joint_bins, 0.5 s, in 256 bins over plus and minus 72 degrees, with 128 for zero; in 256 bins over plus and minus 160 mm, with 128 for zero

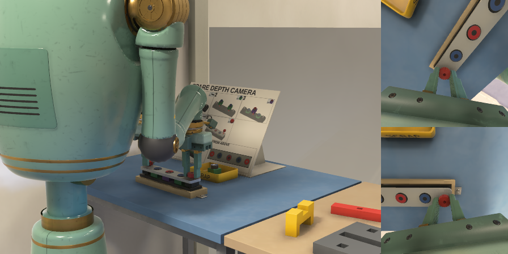R joints 4 -4 -8 107 122 139 -36, 353 -184 65, 0 -1 -100, -18 -98 1, 24. L joints 46 2 -66 70 74 -109 0, 433 -4 67, -1 1 -100, -100 5 1, 24. Torso joints 422. Base. Camera -1105 -790 496, 91 38 -18, 38 -92 -1

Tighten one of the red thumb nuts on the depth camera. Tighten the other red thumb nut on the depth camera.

128 128 128 128 129 128 233 1 133 130 119 129 133 135 30 1 128 128 128 128
